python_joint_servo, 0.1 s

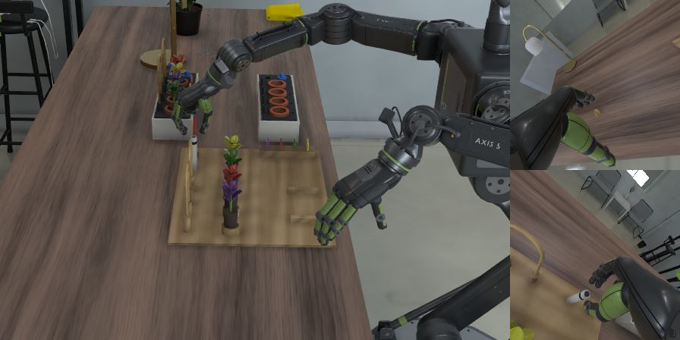R joints 91 32 -100 64 70 -51 42, 682 -226 125, 0 -1 -100, 100 0 0, 30, tips 15 24 125, 23 70 126, 7 70 125, -10 40 66, -21 39 59. L joints 46 107 -34 128 80 -66 48, 368 422 258, 0 0 -100, -96 -26 0, 96, tips 15 12 123, 21 -106 124, 4 -106 125, -13 -107 122, -28 -104 102. Torso joints 357. Base. Camera 576 1563 1008, -3 -87 -49, -100 1 3
right.servo_j([1.581, 0.567, -1.751, 1.121, 1.227, -0.894, 0.729])
right.gripper.move(0.030)
right.move_thumb(0.015, 0.024, 0.125)
right.move_index(0.023, 0.070, 0.126)
right.move_middle(0.007, 0.070, 0.125)
right.move_ring(-0.010, 0.040, 0.066)
right.move_little(-0.021, 0.039, 0.059)
left.servo_j([0.804, 1.865, -0.599, 2.234, 1.405, -1.153, 0.835])
left.gripper.move(0.096)
left.move_thumb(0.015, 0.012, 0.123)
left.move_index(0.021, -0.106, 0.124)
left.move_middle(0.004, -0.106, 0.125)
left.move_ring(-0.013, -0.107, 0.122)
left.move_little(-0.028, -0.104, 0.102)
torso.move(0.357)
base.move(0.000, 0.000, 0.000)

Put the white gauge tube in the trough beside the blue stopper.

right.servo_j([1.581, 0.568, -1.750, 1.122, 1.227, -0.894, 0.729])
